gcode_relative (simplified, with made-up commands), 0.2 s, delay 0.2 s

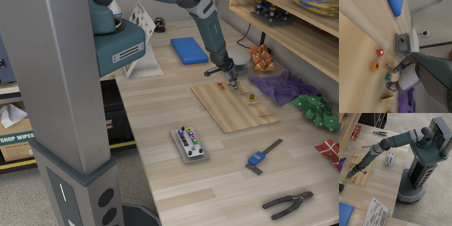R 739 -110 33, 21 -45 -87, 91 42 0, 19, tips 15 23 125, 16 71 126, 6 43 74. Base. Camera -430 -616 761, 64 49 -59, 62 -79 2

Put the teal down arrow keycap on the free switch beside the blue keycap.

G91 G1 X0.2 Y-1.2 Z-6.7 A4.2 B1.5 C-5.2 S18.8
